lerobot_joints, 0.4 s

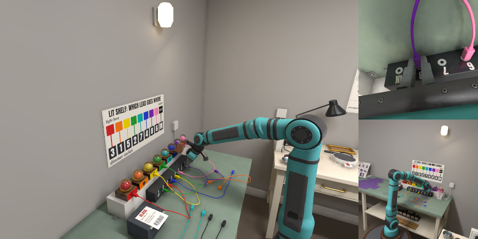R joints 5 -2 117 13 42 -29, 691 -23 36, 40 12 -91, -28 96 0, 12. Camera 6 829 681, 64 -71 -29, -74 -67 1
{"j1.pos": 5.2, "j2.pos": -1.7, "j3.pos": 117.3, "j4.pos": 13.1, "j5.pos": 41.9, "j6.pos": -29.4, "grip.pos": 11}

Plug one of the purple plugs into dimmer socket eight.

{"j1.pos": 4.9, "j2.pos": -1.0, "j3.pos": 116.8, "j4.pos": 13.6, "j5.pos": 40.6, "j6.pos": -29.5, "grip.pos": 0}
